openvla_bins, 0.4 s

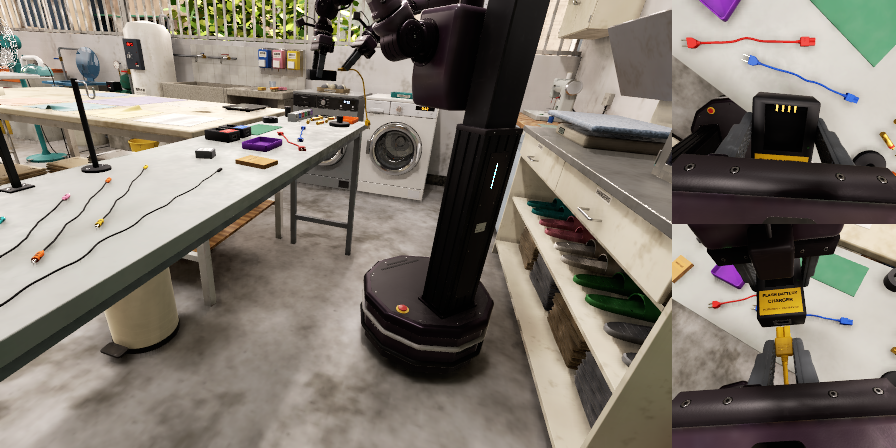R 39 -585 1229, -66 74 14, -30 -42 85, 19. L -70 -550 1206, -19 90 38, -31 -42 85, 65. Camera 1051, 6 -90 -43

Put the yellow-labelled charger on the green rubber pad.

127 133 129 126 124 132 0 128 128 128 128 128 128 115
